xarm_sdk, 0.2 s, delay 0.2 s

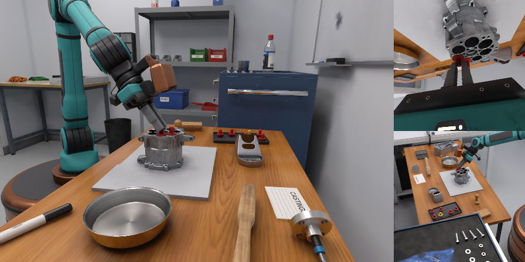R 642 -452 130, 59 -8 -80, 12 99 0, 11. Camera 834 -1044 287, -15 95 -27, 99 16 1
arm.set_servo_cartesian([641.6, -451.8, 130.0, -179.8, 36.8, 172.9])
arm.set_gripper_position(86)

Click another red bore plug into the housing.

arm.set_servo_cartesian([641.3, -452.2, 116.8, -180.1, 36.0, 172.8])
arm.set_gripper_position(1)
